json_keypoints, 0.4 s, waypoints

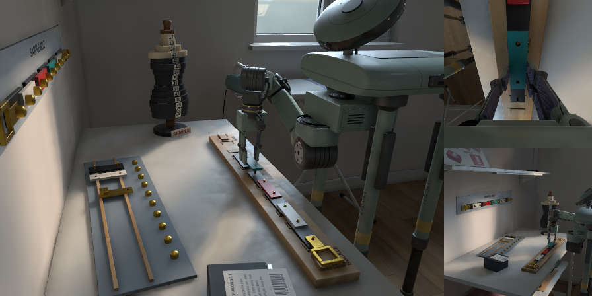R 424 -56 68, 0 0 -100, 100 1 0, 31. Base. Camera 809 947 514, -26 -89 -37, -96 27 2
{"arm": {"points": [424.5, -55.5, 188.1, 398.7, -56.0, 68.2, 449.7, -55.6, 68.0]}, "base": [0.0, 0.0, 0.000]}

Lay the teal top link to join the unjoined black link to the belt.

{"arm": {"points": [424.3, -55.5, 183.5, 403.2, -55.9, 63.5, 445.0, -55.5, 63.4]}, "base": [-0.5, -0.2, 0.000]}
